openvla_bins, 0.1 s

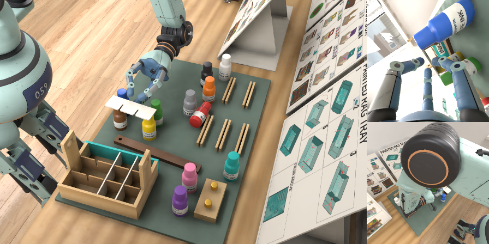R -119 -67 1070, -40 77 -50, 82 55 18, 18, tips 0 -17 146, 15 9 146, -15 9 146. Base. Camera 821, 2 -70 -72

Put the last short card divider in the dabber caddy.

127 129 127 128 128 128 34 128 128 128 128 128 128 128 128 128 128 128 128
